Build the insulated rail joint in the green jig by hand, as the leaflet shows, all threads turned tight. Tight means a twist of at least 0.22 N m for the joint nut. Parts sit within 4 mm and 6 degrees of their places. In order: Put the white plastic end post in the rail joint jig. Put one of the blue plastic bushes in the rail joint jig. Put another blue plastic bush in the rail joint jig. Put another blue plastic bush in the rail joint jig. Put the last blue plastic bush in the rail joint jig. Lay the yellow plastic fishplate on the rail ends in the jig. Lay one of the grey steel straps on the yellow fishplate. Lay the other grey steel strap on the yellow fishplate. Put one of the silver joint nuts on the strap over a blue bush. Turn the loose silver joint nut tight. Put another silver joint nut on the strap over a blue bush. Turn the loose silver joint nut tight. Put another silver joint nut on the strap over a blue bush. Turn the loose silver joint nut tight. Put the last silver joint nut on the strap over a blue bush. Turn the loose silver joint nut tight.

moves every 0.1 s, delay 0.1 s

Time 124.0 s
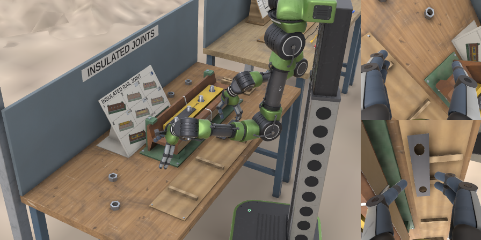C533 R561838779501600500586500449056t500463645i512536646m488536647e643787823 L480822688454588510476477594126t500575645i512426646m488427647e590792693

R501510500
hold
R501501500
hold
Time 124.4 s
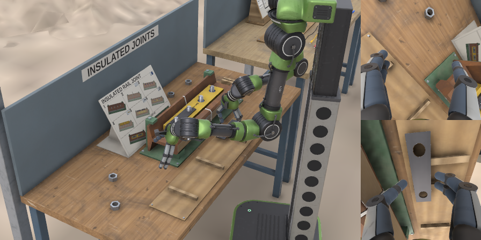C533 R561843779501600500586500449056t500463645i512536646m488536647e644787823 L480822688454588510476477594126t500575645i512426646m488427647e590792693

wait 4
R500500500
hold
hold
hold
R502508498500501501500t500502500i500498500m500498500
R502516497t500507499i500495499m500495499
R502521498t500503500i500498500m500498500
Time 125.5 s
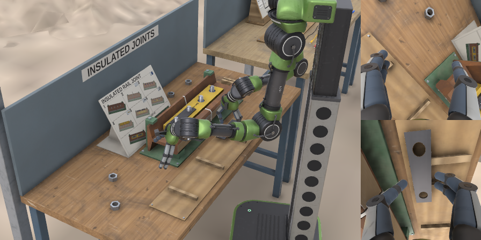C533 R561845779500600500586500449055t500464645i512535646m488535647e643787823 L480822688454588510476477594126t500575645i512426646m488427647e590792693

R501520499t500499500i500501500m500501500
R501513500
R501506500
hold
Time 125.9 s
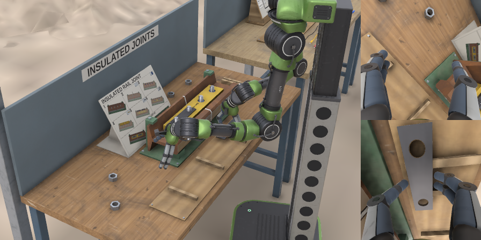C533 R561851778500600500586500448053t500465645i512535646m488534646e643787823 L480822688454588510476477594126t500575645i512426646m488427647e590792693

Rt500504500i500496500m500496500
Rm500495500
Rt500505500i500495500m500495500
Rt500505500i500496500m500495500
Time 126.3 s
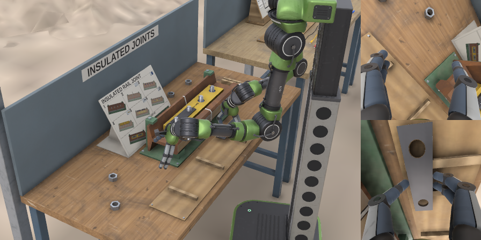C533 R561852778500600500586500448047t500467645i512532646m488531647e643787823 L480822688454588510476477594126t500575645i512426646m488427647e590792693

Rt500499500i500495500m500501500
Rt500503500i500498500m500497500
Rt500511497i500492498m500491498
Rt500519495i500487497m500485497
Rt500520494i500486496m500485496
Rt500520494i500485496m500484496
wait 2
R502487500
R501474501
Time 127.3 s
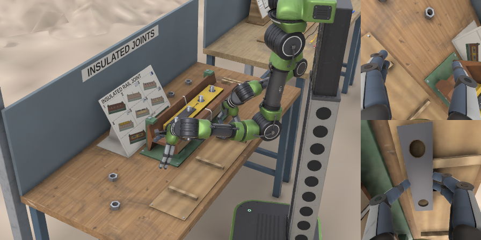C533 R561852778500600500586500448043t500470645i512530646m488530646e643787823 L480822688454588510476477594126t500575645i512426646m488427647e590792693

R499457504500500499500
R497446508499500497500
R491440515499500496500
R484441523498500495500
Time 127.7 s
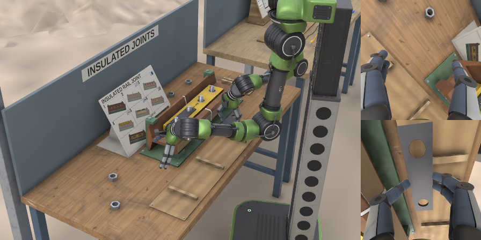C533 R560839780501600500586499448043t500470645i512530646m488530647e644787823 L480822688454588510476477594126t500575645i512426646m488427647e590792693

R476449533498500496500
R470458541498499498500
R467468548499499500500
R466476552500499502500
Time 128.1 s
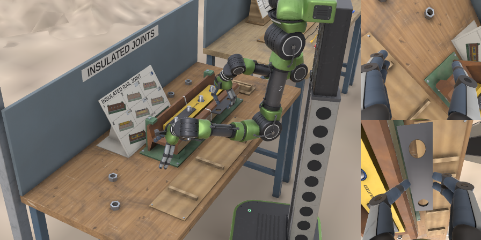C533 R553821790506600496586493449043t500470645i512530646m488530647e641789813 L480822688454588510476477594126t500575645i512426646m488427647e590792693

R468484556501500503500
R471490558502500504500
R476498556503500505500
R481505550503501504500
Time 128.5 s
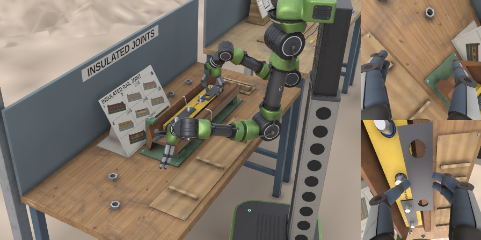C533 R540814809504600496586495449043t500470645i512530646m488530647e633791805 L480822688454588510476477594126t500575645i512426646m488427647e590792693

R488513534503501503500
R494517518
R499514506
hold
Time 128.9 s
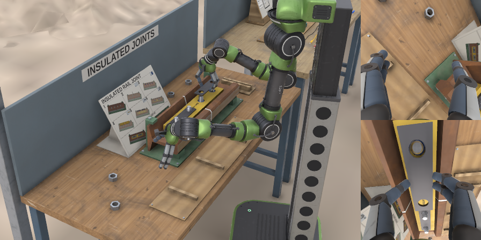C533 R535818824500600499586499448043t500470645i512530646m488530647e630792803 L480822688454588510476477594126t500575645i512426646m488427647e590792693

hold
hold
R501502499500500501500
R502506498501500501500
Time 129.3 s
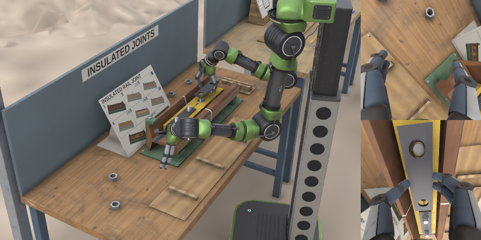C533 R535820824500600500586500448043t500470645i512530646m488530647e631792803 L480822688454588510476477594126t500575645i512426646m488427647e590792693

R502510498
R502511499
R501513500
R501514500t500514496i500488497m500487497
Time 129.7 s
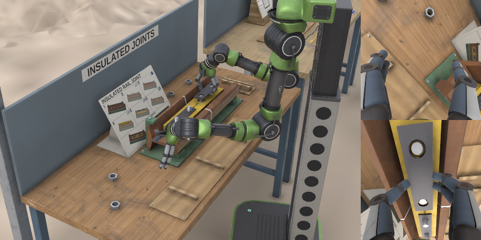C533 R535823823499600500586501448043t500470645i512530646m488530647e633791803 L480822688454588510476477594126t500575645i512426646m488427647e590792693

R501510500t500505499i500496499m500496499
Rt500499500i500501500m500501500
Rt500498500i500502500m500502500
Rt500498500i500504500m500504500
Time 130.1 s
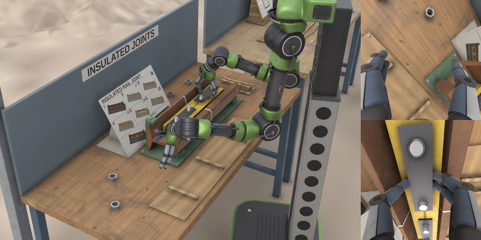C533 R535827824499600500586501448045t500469645i512530646m488530646e634791803 L480822688454588510476477594126t500575645i512426646m488427647e590792693

Rt500498500
Rt500498500
Ri500502500m500503501
Ri500502500
Rm500503501
Ri500500501
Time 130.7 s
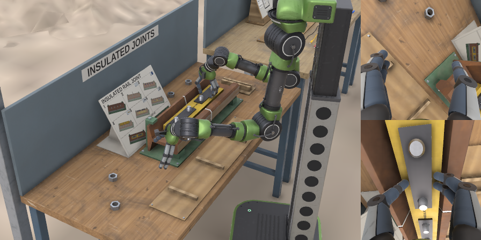C533 R535827823499600500586501448051t500466645i512534646m488533646e634791803 L480822688454588510476477594126t500575645i512426646m488427647e590792693

Ri500499500
Ri500499500m500504501
hold
R501499500m500504500
R501489500m500504500
R499478502500501501500m500504500
R490467509499505500500t500499500i500501500m500501500
R480464518499510499500t500498500m500498500
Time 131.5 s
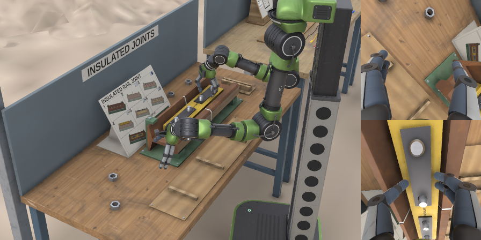C533 R535823824499600500586501448052t500466645i512534646m488537647e633791803 L480822688454588510476477594126t500575645i512426646m488427647e590792693

R468468528498516499500
R461477535498519498500t500499501
R457485540498521499500
R456491542499522499500
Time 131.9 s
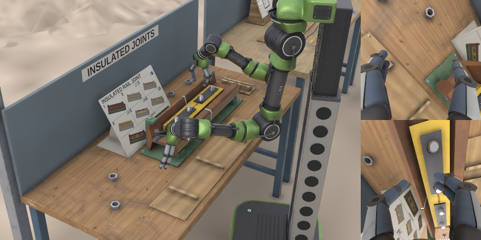C533 R525813832500600498576499435054t500464645i512535646m488535647e615792805 L480822688454588510476477594126t500575645i512426646m488427647e590792693

R456496544499522499500
R457502545500522499500
R458509546500521500500
R460517545501520501500
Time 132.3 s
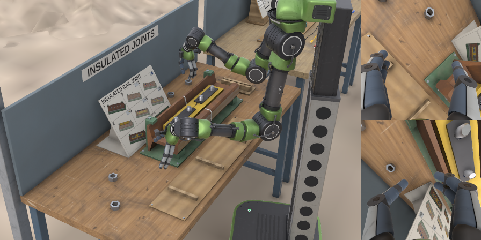C533 R509811848501600496555496417054t500464646i512535646m488535647e594788812 L480822688454588510476477594126t500575645i512426646m488427647e590792693

R464527544502518501500
R468536540503515500500
R474546533503512500500
R480552525503509501500
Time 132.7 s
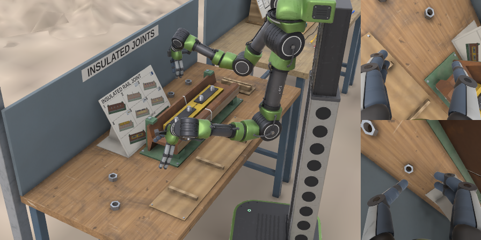C533 R495820864501600497534497406054t500464646i512535646m488535647e579782820 L480822688454588510476477594126t500575645i512426646m488427647e590792693

R488554517
R494552509502503501500
R498543503
R500531500
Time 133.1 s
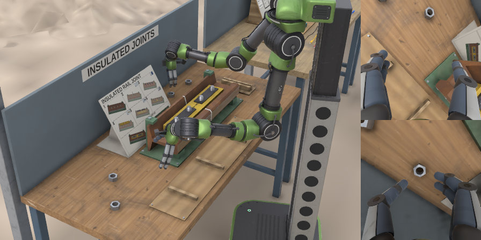C533 R489838871501600499526499403054t500464646i512535646m488535647e573778823 L480822688454588510476477594126t500575645i512426646m488427647e590792693

R501517499
hold
hold
hold
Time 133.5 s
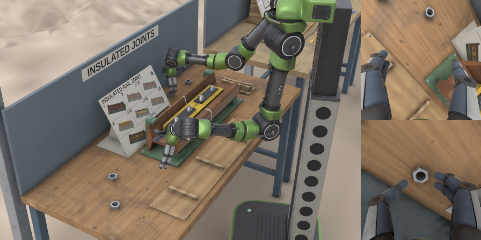C533 R488847872500600500525500403054t500464646i512535646m488535647e572777823 L480822688454588510476477594126t500575645i512426646m488427647e590792693

hold
R502508501t500504500i500496501m500496500
R502516501t500503499i500498500m500498499
R502521501t500508498i500495499m500494499
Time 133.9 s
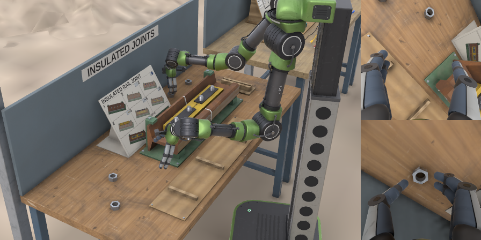C533 R489848872500600500525500403051t500466646i512533647m488534647e572777823 L480822688454588510476477594126t500575645i512426646m488427647e590792693

R501519500t500502500i500498500m500498500
R501512500t500506499i500495499m500495499
R501505500t500498501i500500501m500500501
hold
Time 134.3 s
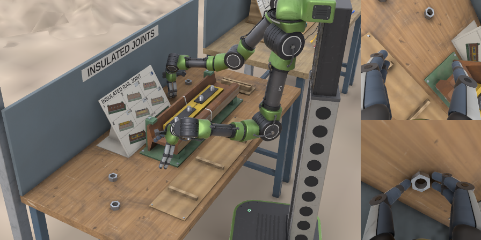C533 R489855872500600500526500403041t500471645i512529646m488529646e571776824 L480822688454588510476477594126t500575645i512426646m488427647e590792693

Rt500503501i500497501m500497501
Ri500495500m500495500
Rt500505500i500494500m500495500
Rt500505500i500494500m500495500
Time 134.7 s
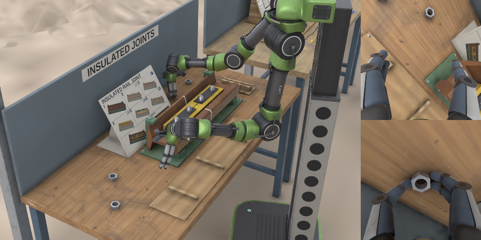C533 R489855872500600500526500403037t500473646i512527647m488527647e571776824 L480822688454588510476477594126t500575645i512426646m488427647e590792693

Rt500505500i500494500m500495500
Rt500502499i500498499m500498499
Rt500507497i500495498m500495498
Rt500512496i500491497m500491497
Rt500514495i500490497m500490497
Rt500513496i500489497
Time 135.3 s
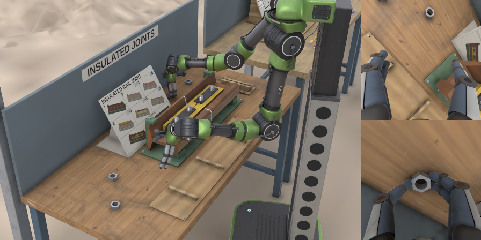C533 R489855872500600500526500403031t500476645i512524647m488524646e571776824 L480822688454588510476477594126t500575645i512426646m488427647e590792693

hold
Rm500490497
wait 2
R501488499
R500476498500499500500
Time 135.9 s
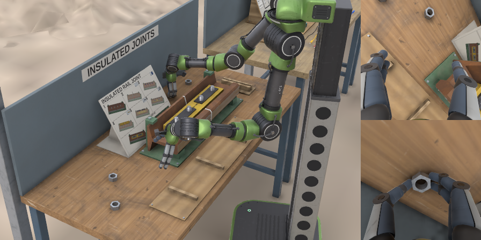C533 R489855872500600500526500403031t500476645i512524647m488524646e571776824 L480822688454588510476477594126t500575645i512426646m488427647e590792693

R499461494500497501500
R499452488499495500500
R499447479499492500500
R498447471499489500500
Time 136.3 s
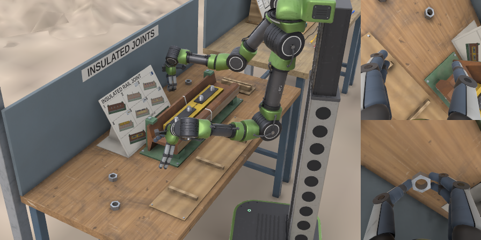C533 R488841869500600499529499404031t500476645i512524647m488524646e574779822 L480822688454588510476477594126t500575645i512426646m488427647e590792693

R498450462498486500500
R497454458498484499500
R498460458498483499500
R498467461499484499500
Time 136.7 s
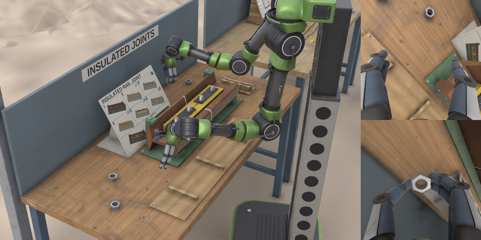C533 R487824856500600498546498411031t500476645i512524647m488524646e577781818 L480822688454588510476477594126t500575645i512426646m488427647e590792693

R499476468499487500500
R499483476499490500500
R500491487
R500496494500497500500
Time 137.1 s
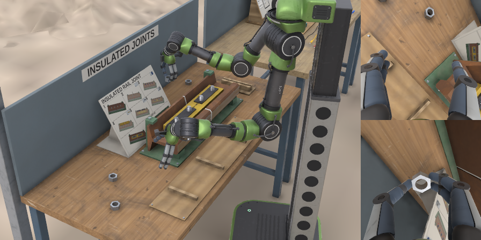C533 R486815845501600497559497419031t500476645i512524647m488524646e578782814 L480822688454588510476477594126t500575645i512426646m488427647e590792693

R501499499
R501499500500500500500
hold
hold
R502494500e499494500 L501494500e499495500
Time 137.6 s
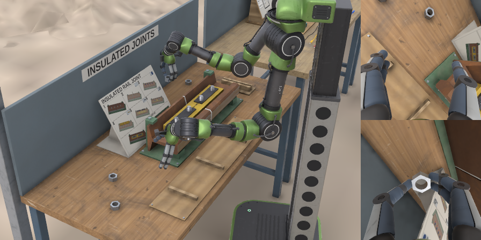C533 R486815844501600497560497420031t500476645i512524647m488524646e577782814 L480822688454588510476477594126t500575645i512426646m488427647e590792693

R502486500e499486500 L501486500e499487500
R501477500e499478500 L501477500e499479500
R501471500e498474501 L502471500e498475499
R501469500e497473501 L502469500e498474499
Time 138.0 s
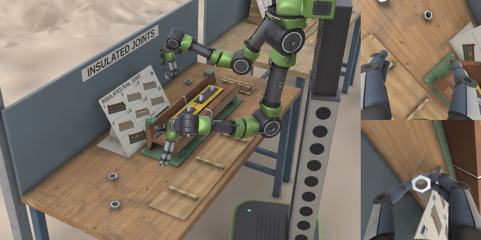C533 R486809844501600497560497420031t500476645i512524647m488524646e577778814 L480817688454588510476477594126t500575645i512426646m488427647e590788693

R501470500e498474501 L501470500e498475499
R501475500e499475500 L501476500e499475500
R501483500e500478500 L501484500e500478500
hold
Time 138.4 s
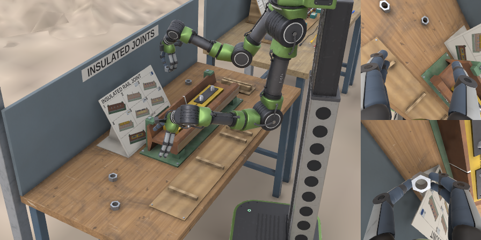C533 R486799844501600497560497420031t500476645i512524647m488524646e577769814 L480807688454588510476477594126t500575645i512426646m488427647e590779693

hold
hold
R501499501
hold
hold
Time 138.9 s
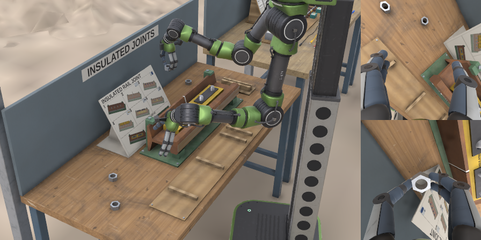C533 R486799844501600497560497420031t500476645i512524647m488524646e577766814 L480806688454588510476477594126t500575645i512426646m488427647e590776693

B500502497
B499507489
B498514477
R501498498 B497522465
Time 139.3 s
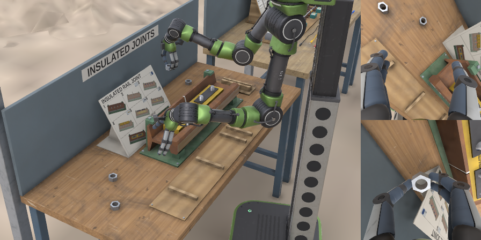C533 R488799846501600497558497419031t500476645i512524647m488524646e578766813 L478806690454588510478477595126t500575645i512426646m488427647e590776692

B496529454
B495535444
B495540436
B496544430
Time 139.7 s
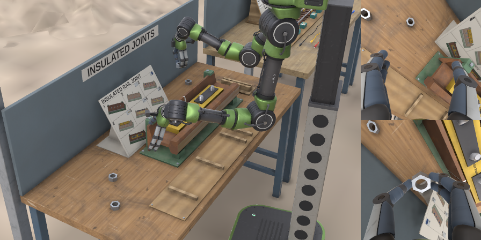C533 R503799852501600497545497411031t500476645i512524647m488524646e587766808 L471806699456588517492477597126t500575645i512426646m488427647e582776686

Rt500511497 B496547425
B495548423
B495547423
B496546426
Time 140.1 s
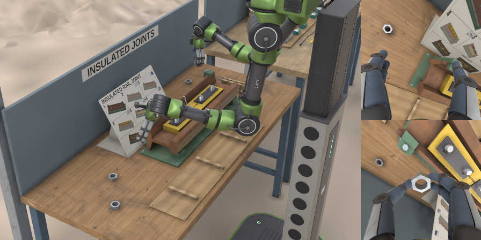C533 R527799857500600497524497403031t500476645i512524647m488524646e598766795 L461806716462588527514477596126t500575645i512426646m488427647e567776678

B496544430
B496540435
B496535443
B496529453
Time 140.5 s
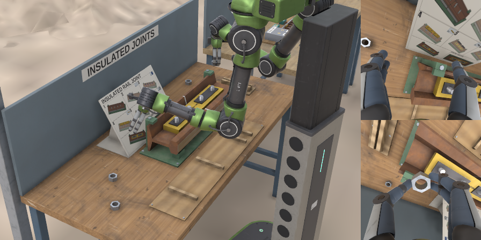C533 R550798857499600497504497400031t500476645i512524647m488524646e607766782 L456806732468588534534477591126t500575645i512426646m488427647e551776674

B497523463
B498515474
B499508487
hold
